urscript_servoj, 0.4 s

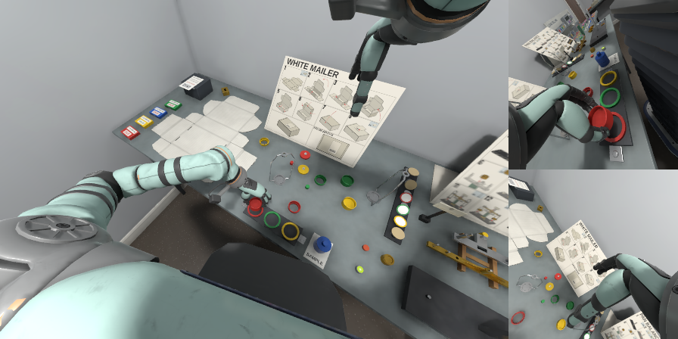R joints 132 58 -84 119 -117 99 -120, 406 -53 427, -1 0 -100, 100 -2 -1, 81, tips 13 -10 103, 18 89 104, 3 90 105. L joints 30 51 -46 126 87 -73 8, 315 96 64, -12 -2 -99, -22 97 0, 36, tips 13 -15 104, 18 -63 105, 4 -63 105. Torso joints 262. Base. Head 17 52. Camera 118 23 595, 51 18 -84, 29 -96 -3
servoj([2.3007, 1.0104, -1.4746, 2.0761, -2.0433, 1.7356, -2.0903]) # right
rq_move(0) # right
set_thumb([0.013, -0.010, 0.103]) # right
set_index([0.018, 0.089, 0.104]) # right
set_middle([0.003, 0.090, 0.105]) # right
servoj([0.5249, 0.8879, -0.8053, 2.1975, 1.5141, -1.2783, 0.1395]) # left
rq_move(141) # left
set_thumb([0.013, -0.015, 0.104]) # left
set_index([0.018, -0.063, 0.105]) # left
set_middle([0.004, -0.063, 0.105]) # left
set_torso([0.262])
set_base([0.000, 0.000, 0.0000])
set_head([0.2992, 0.9008])

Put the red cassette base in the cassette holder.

servoj([0.4799, 0.8614, -0.8243, 2.1453, 1.4651, -1.2368, 0.0693]) # left
rq_move(187) # left
set_thumb([0.014, -0.028, 0.102]) # left
set_index([0.017, -0.055, 0.104]) # left
set_middle([0.004, -0.058, 0.104]) # left
set_base([0.000, 0.000, 0.0001])
